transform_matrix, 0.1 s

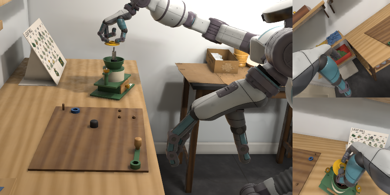R 794 -478 247, 3 36 -93, 99 -16 -3, 13, tips 24 34 134, 26 79 136, 9 55 80. L 546 602 289, 0 0 -100, -100 0 0, 119, tips 21 13 152, 30 -130 154, 6 -130 154. Base. Camera 714 1248 665, -5 -93 -37, -100 4 5
right matrix: 0.160 0.987 0.031 0.794 0.920 -0.160 0.358 -0.478 0.358 -0.029 -0.933 0.247; gripper: 0.013; thumb: 0.024 0.034 0.134; index: 0.026 0.079 0.136; middle: 0.009 0.055 0.080
left matrix: 0.000 -1.000 0.001 0.546 -1.000 0.000 -0.001 0.602 0.001 -0.001 -1.000 0.289; gripper: 0.119; thumb: 0.021 0.013 0.152; index: 0.030 -0.130 0.154; middle: 0.006 -0.130 0.154
base: 0.000 0.000 0.000

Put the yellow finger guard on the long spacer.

right matrix: 0.156 0.987 0.022 0.786 0.920 -0.154 0.359 -0.497 0.358 -0.036 -0.933 0.241; gripper: 0.000; thumb: 0.025 0.044 0.129; index: 0.028 0.069 0.132
left matrix: 0.000 -1.000 0.001 0.546 -1.000 0.000 0.001 0.602 -0.001 -0.001 -1.000 0.289
